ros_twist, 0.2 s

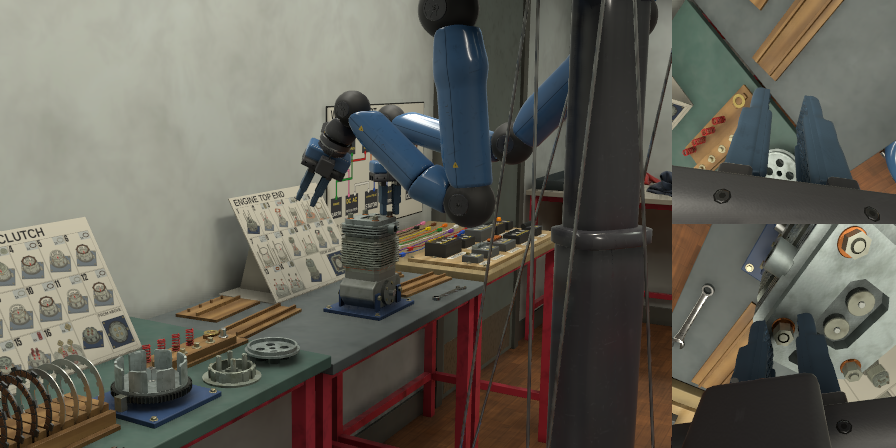R 544 98 1031, 0 0 -100, 17 99 0, 21. L 364 390 1101, 44 27 -85, -28 -86 -42, 22. Base. Camera -1344 1064 1349, 90 -39 -17, -40 -92 0

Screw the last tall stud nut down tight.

right_twist: {linear: {x: 0.001, y: 0.000, z: -0.001}, angular: {x: 0.00, y: 0.01, z: 0.57}}
right_gripper: {position: 0.000}
left_twist: {linear: {x: 0.000, y: 0.000, z: 0.000}, angular: {x: 0.00, y: 0.00, z: 0.00}}
left_gripper: {position: 0.022}
cmd_vel: {linear: {x: 0.000, y: 0.000}, angular: {z: 0.00}}
